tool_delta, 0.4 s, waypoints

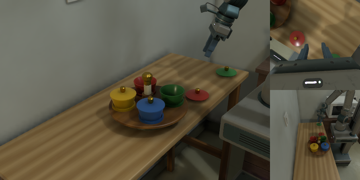R 262 431 1068, -39 92 3, 8 0 100, 40. Camera 574, -2 48 88, 100 5 0

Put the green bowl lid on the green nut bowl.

R369596529489498523500
